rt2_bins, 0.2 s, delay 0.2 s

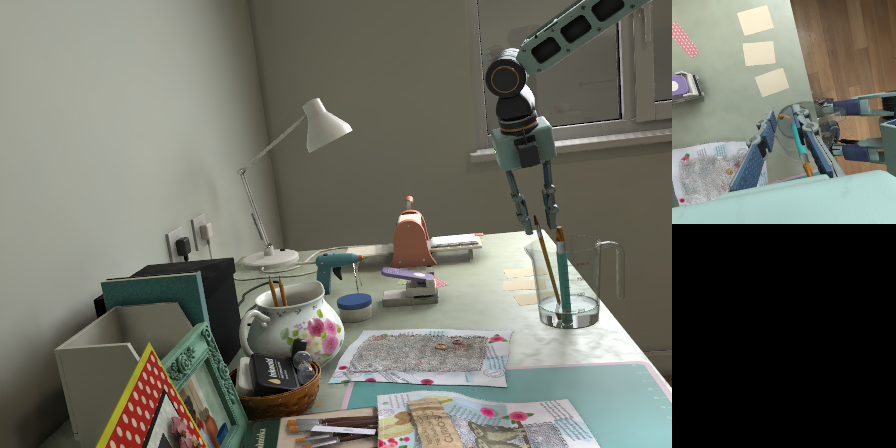R 404 -232 183, -16 -25 -96, -99 0 16, 30. Camera 583 930 450, 16 -97 -20, -98 -14 -13

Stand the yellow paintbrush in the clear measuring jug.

0 139 128 155 128 128 128 133
